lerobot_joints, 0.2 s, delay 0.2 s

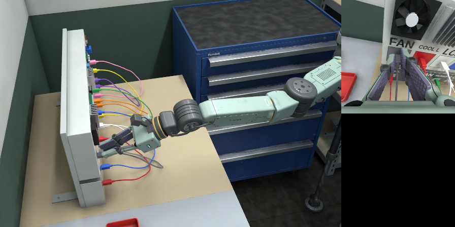R joints -50 92 77 33 83 33 5, 1032 428 184, 91 13 -39, 23 -95 22, 12. Torso joints 598. Base. Camera 815 1185 914, 4 -78 -62, -100 -3 -3
{"j1.pos": -50.3, "j2.pos": 91.6, "j3.pos": 77.3, "j4.pos": 32.8, "j5.pos": 82.5, "j6.pos": 33.1, "j7.pos": 5.0, "grip.pos": 10, "t1.pos": 597.9, "forward.pos": 0.0, "left.pos": 0.0, "turn_left.pos": 0.0}

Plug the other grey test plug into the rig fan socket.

{"j1.pos": -52.1, "j2.pos": 91.5, "j3.pos": 78.3, "j4.pos": 36.3, "j5.pos": 83.7, "j6.pos": 31.9, "j7.pos": 2.2, "grip.pos": 0, "t1.pos": 597.8, "forward.pos": 0.9, "left.pos": 0.3, "turn_left.pos": 0.0}
